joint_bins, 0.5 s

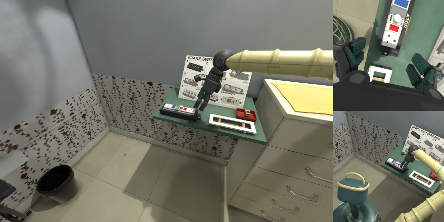R joints 127 45 61 104 120 67 -22, 740 -148 105, 10 27 -96, 95 -31 1, 104. Torso joints 448. Camera 138 3 464, 82 4 -57, 4 -100 0

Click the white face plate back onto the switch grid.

147 153 109 138 114 167 115 238 128
